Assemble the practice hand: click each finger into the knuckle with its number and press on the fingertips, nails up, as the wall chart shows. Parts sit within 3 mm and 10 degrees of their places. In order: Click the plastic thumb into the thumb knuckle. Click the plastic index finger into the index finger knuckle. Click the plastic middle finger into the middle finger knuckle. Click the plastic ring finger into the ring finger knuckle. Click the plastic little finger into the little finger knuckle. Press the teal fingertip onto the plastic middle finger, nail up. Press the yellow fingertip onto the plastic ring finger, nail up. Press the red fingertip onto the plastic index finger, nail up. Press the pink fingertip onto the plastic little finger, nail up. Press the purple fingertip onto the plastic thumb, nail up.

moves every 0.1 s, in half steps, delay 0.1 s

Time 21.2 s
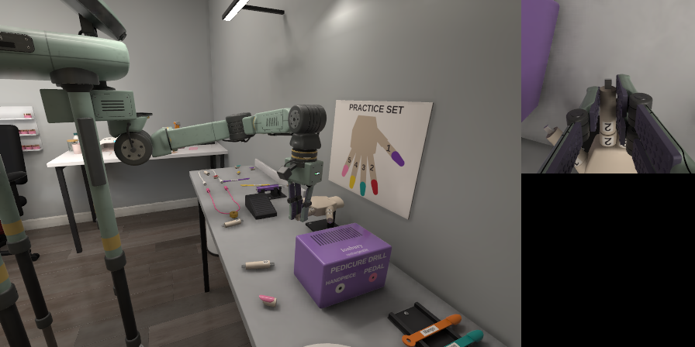C518 R527573393499600499433500575016e483525471

hold
hold
R509500508
R502500501503498495510
R500500500502500497505
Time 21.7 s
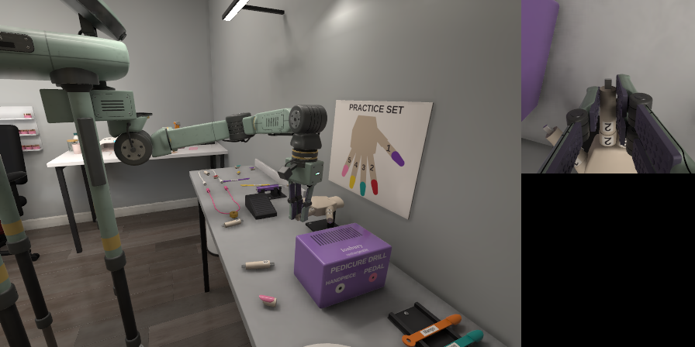C518 R528573393500600500433500574018e483525471

hold
hold
R498498496
R489488491
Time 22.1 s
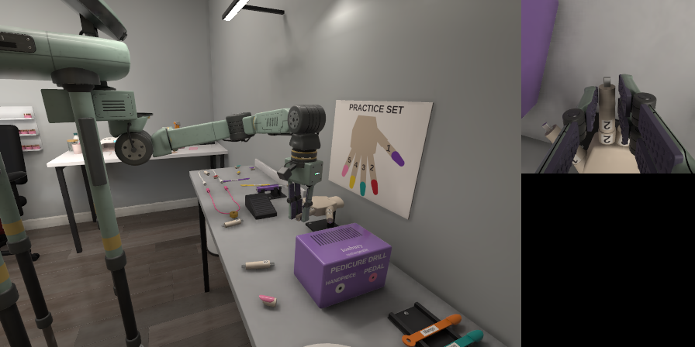C518 R528573393500600500433500574021e483525471

R478476482500502500500
R461476469500512500500
R445484459500522500509
R439500458500530500500
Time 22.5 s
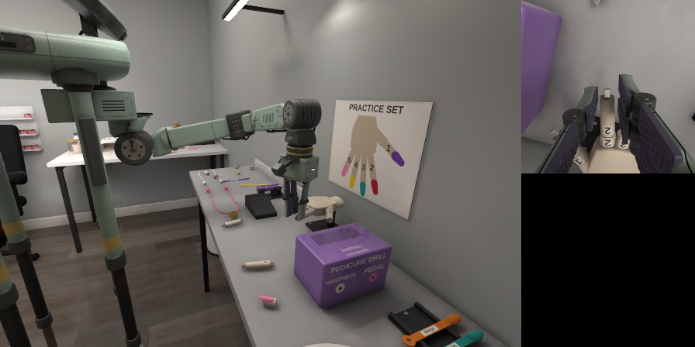C518 R520569387500600500439500580022e483522468

R441510459500536500500
R442518460500538500500
R446522462500538500500
R446526462501538503500
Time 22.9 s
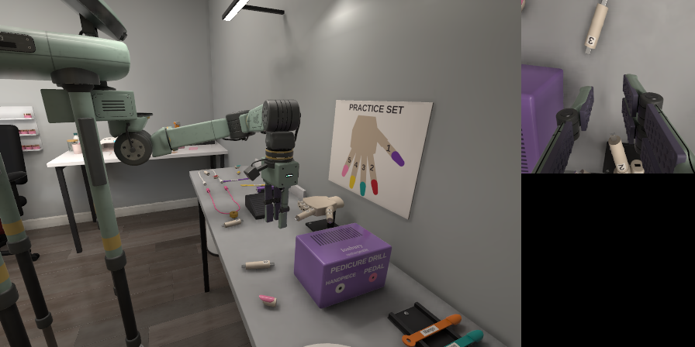C518 R507572379501600500463500593030e484524465

R446530462501538503500
R447534465500532500500
R452536468500526500500e507526476
R467534477499516502500
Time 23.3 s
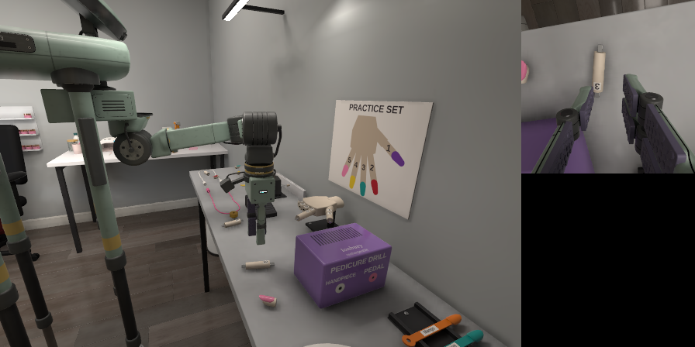C518 R496579371501600500487500599030e485528460

R486528489
R495516497
R498506499
hold
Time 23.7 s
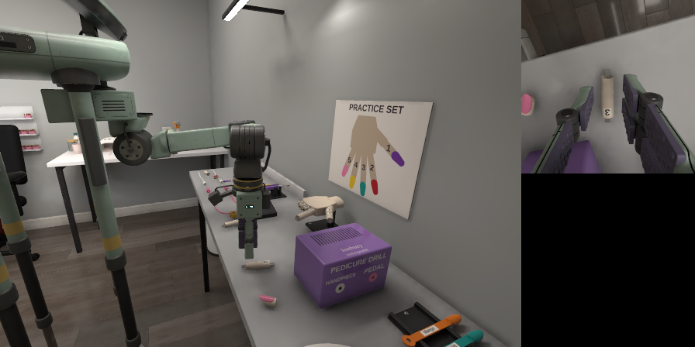C518 R494583369500600500489500599030e486531459

hold
R503512499500500500496
R506526499
R503540499
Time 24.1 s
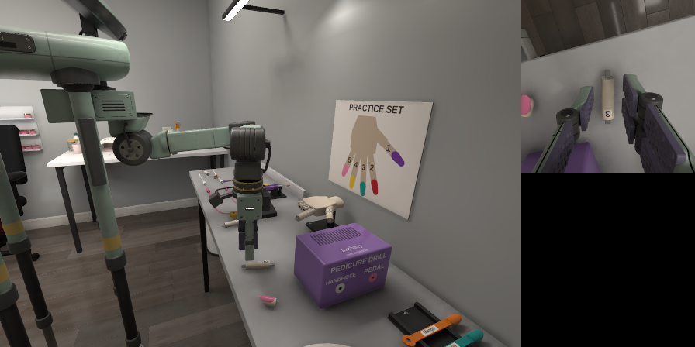C518 R494586369500600500489500599026e486532459

R500542500
R500534500
R500524500
R500512500
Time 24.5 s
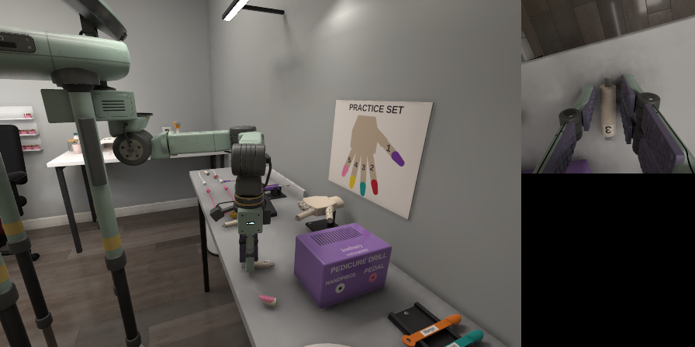C518 R494593369500600500489500599026e486535459

R500504500
hold
R500500500500498500474
hold
hold
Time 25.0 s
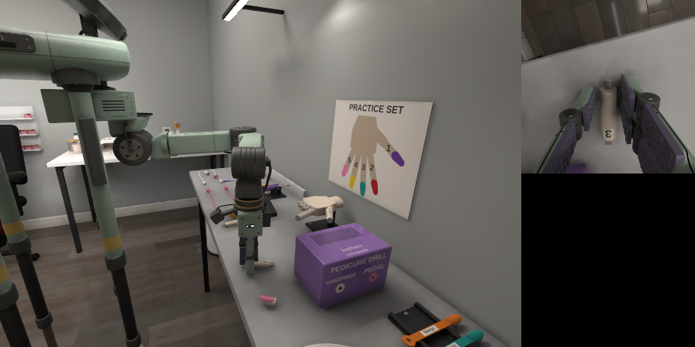C518 R494594369500600500488500599020e486536459

hold
hold
hold
hold
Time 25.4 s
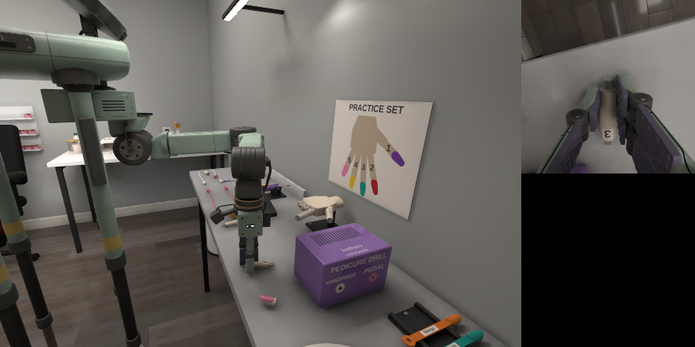C518 R494594369500600500488500599016e486536459

hold
hold
hold
R502484501
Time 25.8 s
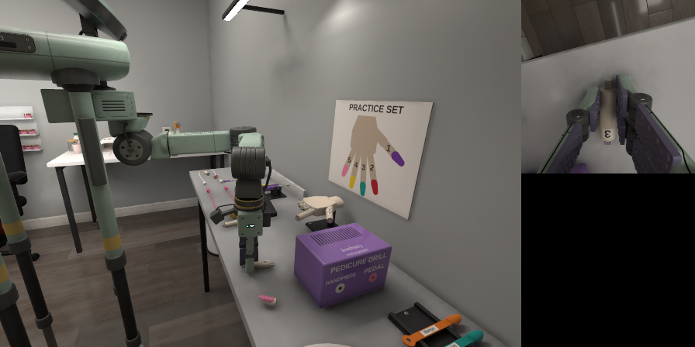C518 R494594369500600500488500599016e486536459

R504466505
R515452521500494500500
R527446540500486500500
R539446559500476500500
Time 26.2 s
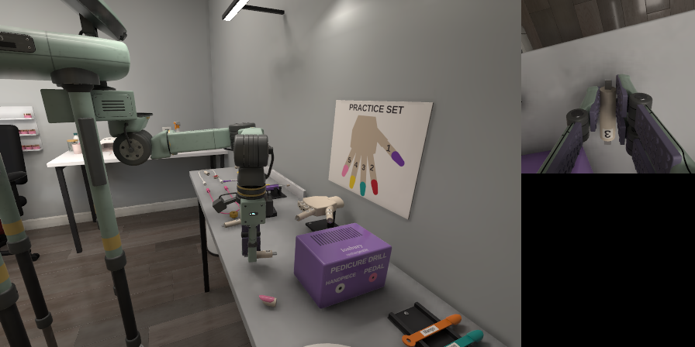C518 R499583375500600500481500598016e485531463

R547450569500468500500
R550458571502466501500
R553462570502466501500
R554474561500474500500
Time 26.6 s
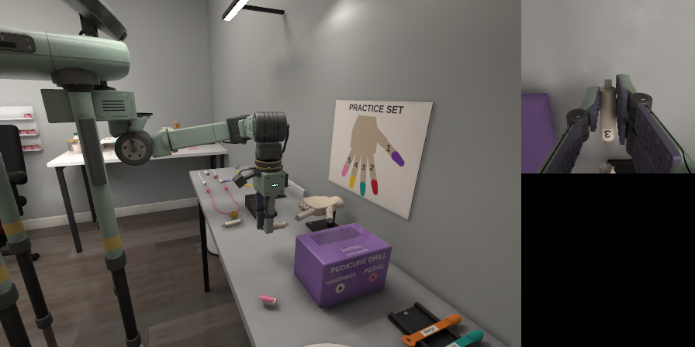C518 R508575388499600500460500592016e482526474

R548486548501484498500
R538494533501492498500
R526500518
R514502508
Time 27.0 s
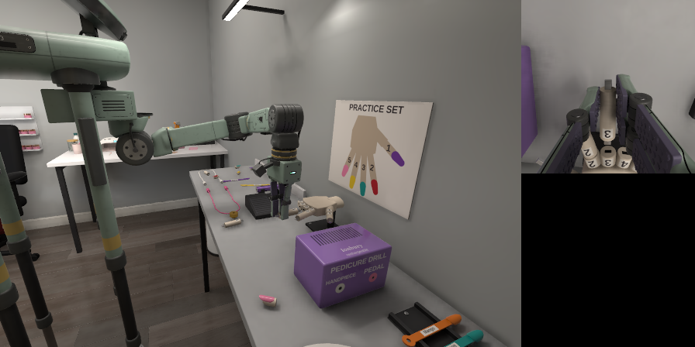C518 R517573396500600500453500588016e480525478

hold
hold
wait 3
R501500498
hold
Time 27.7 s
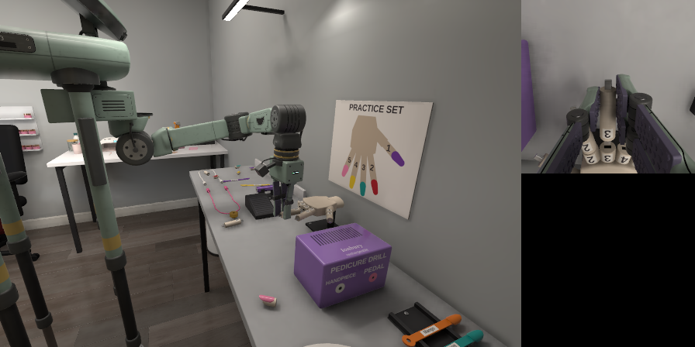C518 R517573396500600500453500588016e480525478

hold
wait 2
R503502502
R507502504
R509500505
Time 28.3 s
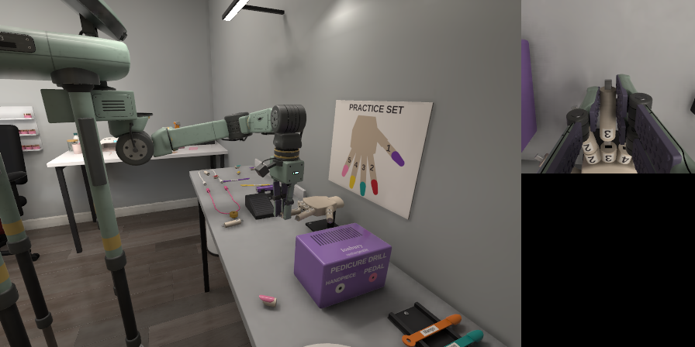C518 R518573396500600500453500589016e480525478

R509500505
R509500505
R509500505
R511500505
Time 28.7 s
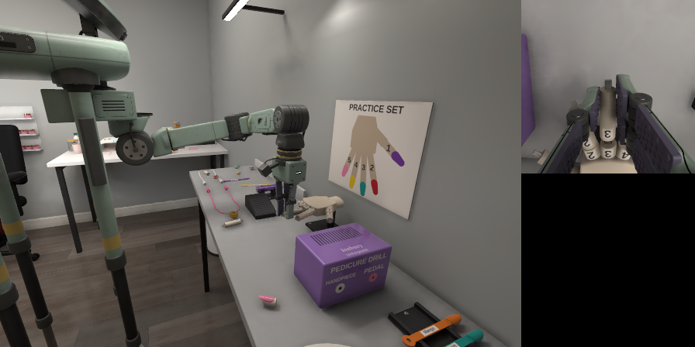C518 R519573398500600500453500588016e480526478

R511500505
R510500504
R509500505500500500500
R513500506
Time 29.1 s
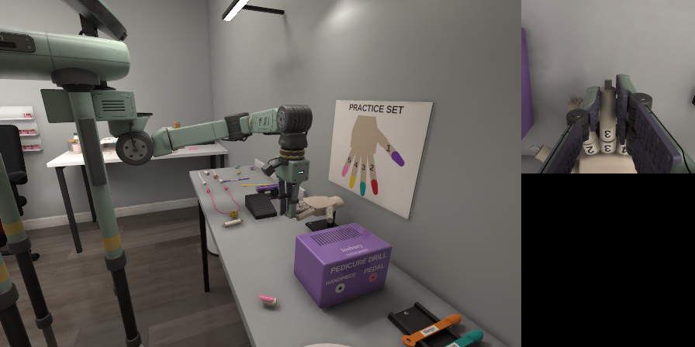C518 R521573398499600500453500588016e480526478

R516500508
R520500510
R521502511
hold
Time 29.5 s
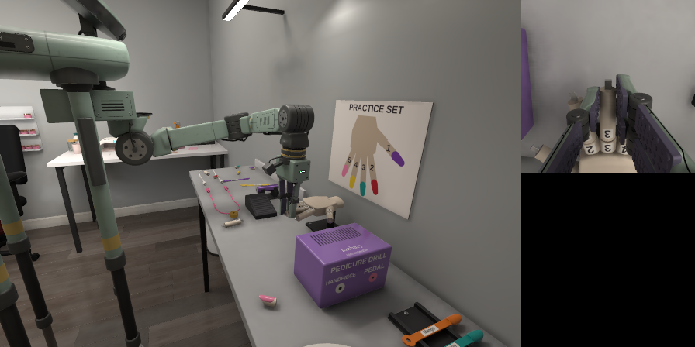C518 R521573398498600499453499588016e481526478

hold
R510502504
R502502501500500496510
R500500500500500496505
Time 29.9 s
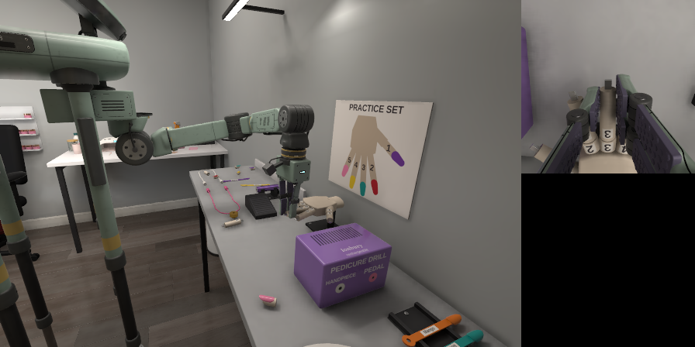C518 R521573399499600500452500588018e480526478

hold
hold
R498498499
R495482497
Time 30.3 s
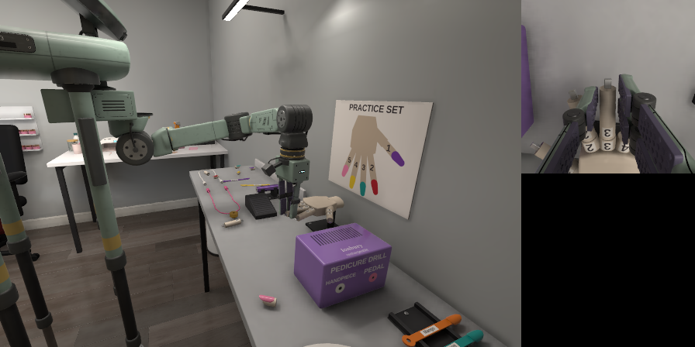C518 R521573398500600500453500588021e480525478

R486466496
R466460502
R444468515500500500509e478462531
R421488529e470464549
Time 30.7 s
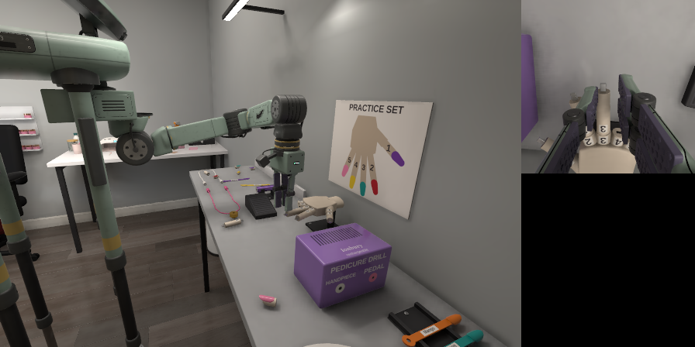C518 R512566400501600500453501588022e478520481

R406508538
R400522544501498503500
R401530547
R401534547
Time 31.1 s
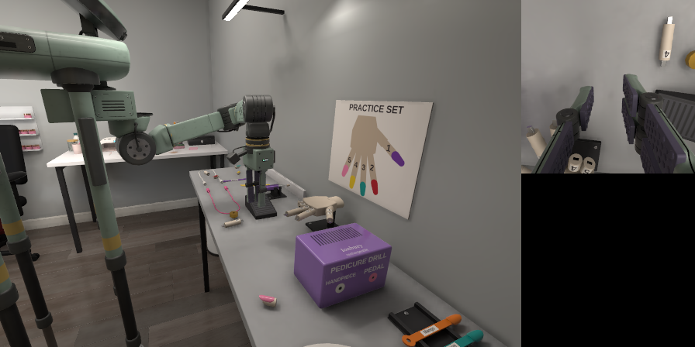C518 R491570410501600500452500588030e470519495

R403538546499498502500
R418542539
R434548530
R462544516
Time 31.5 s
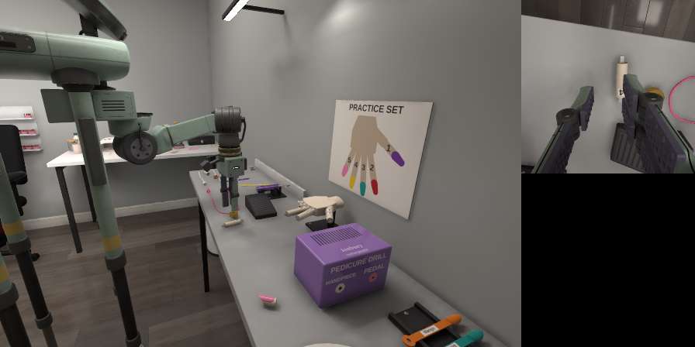C518 R475580417501600499451501587030e463523506

R484534507
R496518502
hold
R500500500
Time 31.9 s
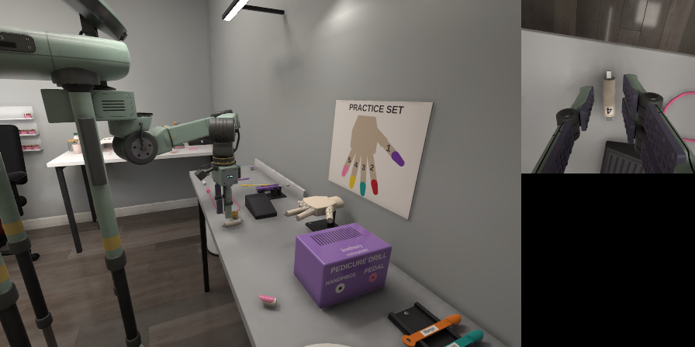C518 R474583418500600500451500587030e462525508

hold
R500502500502500501496
R500512500
R502524501
R500538500
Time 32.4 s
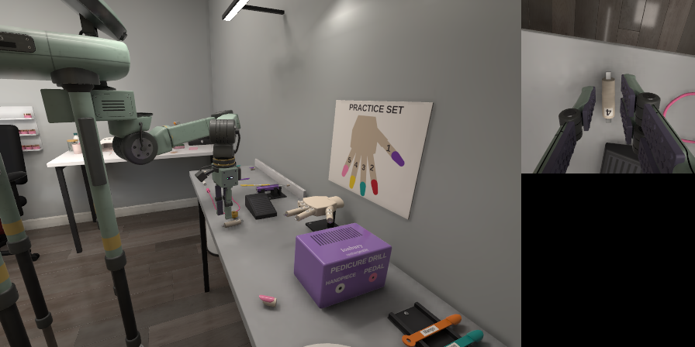C518 R474587418500600500451499587026e463526507

R499544502500498500500
R500536500
R500522500
R500512500
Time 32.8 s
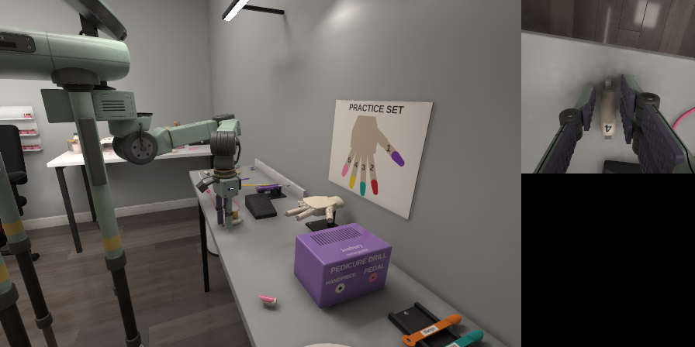C518 R474593418500600500450499587026e463529507

hold
hold
R500498500500500500474
hold
hold
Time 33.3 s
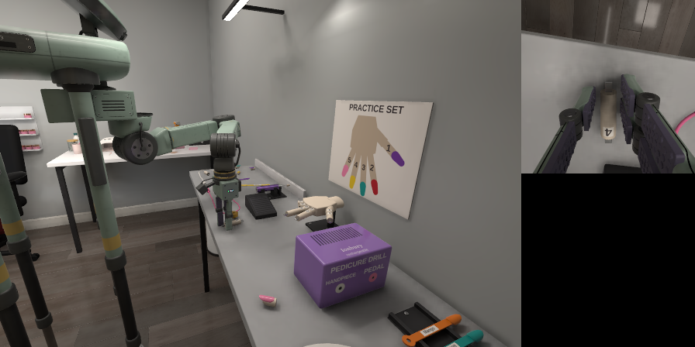C518 R474593418500600500450500587025e463529507

hold
hold
hold
hold
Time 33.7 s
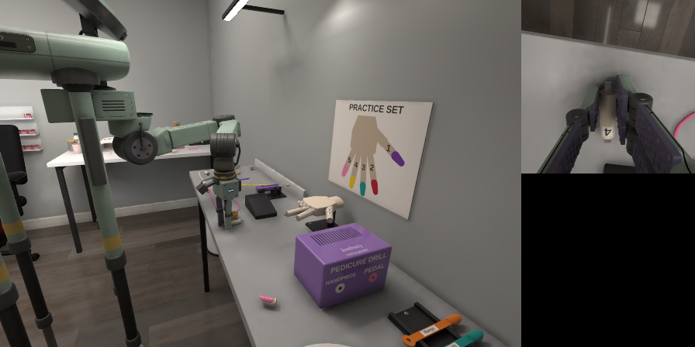C518 R474593418500600500450500587016e463529507

hold
hold
hold
R503482499
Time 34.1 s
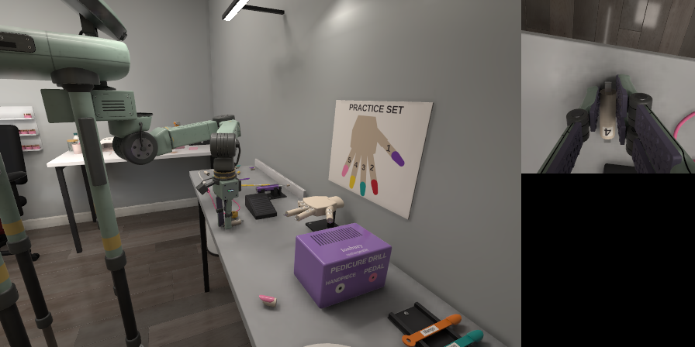C518 R474593418500600500450500587016e463529507

R509464496
R532452487500506500500
R556448474500512500500
R577450467500518500500
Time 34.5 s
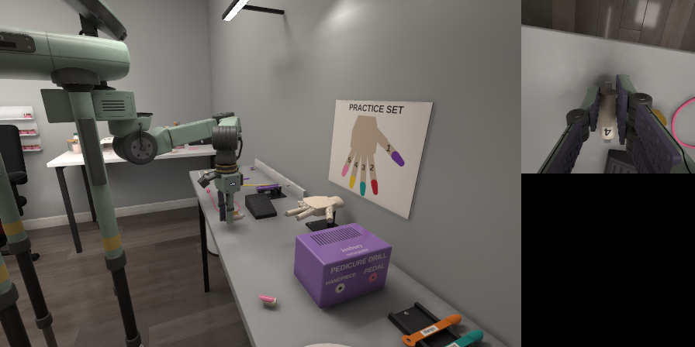C518 R481584415500600500454499589016e466525504

R587454462500522500500
R594458462501524498500
R595464464499522497500
R591472474499518497500
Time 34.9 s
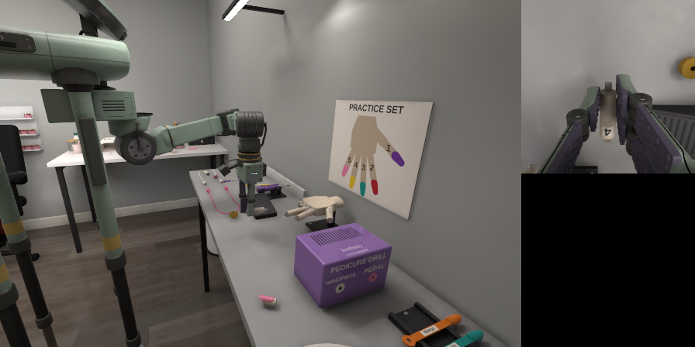C518 R500575407499600501469499595016e473522492

R579484485501514498500
R560494494501508498500
R539502501
R520504503
